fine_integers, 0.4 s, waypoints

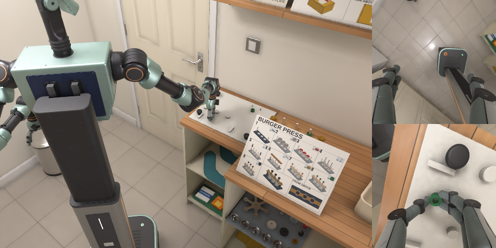R 403 -592 26, 0 0 -100, 94 -33 0, 14, tips 0 -15 145, 12 17 146, -12 17 147. L 215 282 127, 0 0 -100, 0 -100 0, 126, tips 0 75 145, 12 -74 147, -12 -74 147. Base. Camera -965 -350 1203, 75 -5 -66, -10 -99 -3
40253,-59197,2570,25570,18203,-10,1411,0,-1461,14548,1152,1668,14628,-1152,1652,14667,21476,28196,12684,-31416,14,-37,12610,0,7513,14545,1152,-7408,14653,-1151,-7408,14653,0,0,0

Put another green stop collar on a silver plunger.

40904,-59663,16982,24474,19209,309,63,0,-655,14252,1151,1067,14426,-1151,942,14368,21465,28188,12687,-31417,14,-38,12610,0,7516,14543,1152,-7410,14652,-1151,-7410,14652,-4,10,1
